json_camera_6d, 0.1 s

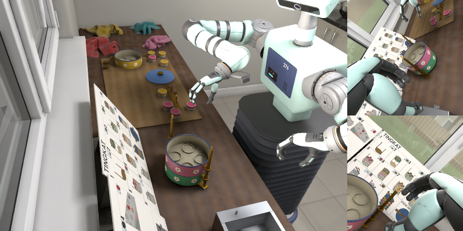R 99 -51 968, -29 88 37, -86 -7 -50, 53, tips 13 7 105, 18 72 105, 3 72 106. L 316 116 720, -13 75 65, 86 41 -31, 38, tips 13 -14 104, 18 -65 105, 4 -65 105. Base. Camera 796, 5 -78 -62
{"right": {"position": [0.099, -0.051, 0.968], "rotation": [0.410, 0.469, -0.782, -0.864, -0.075, -0.498], "gripper": 0.053, "thumb": [0.013, 0.007, 0.105], "index": [0.018, 0.072, 0.105], "middle": [0.003, 0.072, 0.106]}, "left": {"position": [0.316, 0.116, 0.720], "rotation": [0.499, -0.521, 0.693, 0.857, 0.414, -0.306], "gripper": 0.038, "thumb": [0.013, -0.014, 0.104], "index": [0.018, -0.065, 0.105], "middle": [0.004, -0.065, 0.105]}, "base": [0.000, 0.000, 0.000]}

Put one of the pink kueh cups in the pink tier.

{"right": {"position": [0.078, -0.073, 1.011], "rotation": [0.508, 0.401, -0.762, -0.838, 0.024, -0.546], "gripper": 0.053, "thumb": [0.013, 0.007, 0.105], "index": [0.018, 0.073, 0.106], "middle": [0.003, 0.072, 0.106]}, "left": {"position": [0.318, 0.116, 0.720], "rotation": [0.499, -0.521, 0.693, 0.858, 0.413, -0.307], "gripper": 0.038, "thumb": [0.013, -0.014, 0.104], "index": [0.018, -0.065, 0.105], "middle": [0.004, -0.065, 0.105]}, "base": [0.000, 0.000, 0.000]}
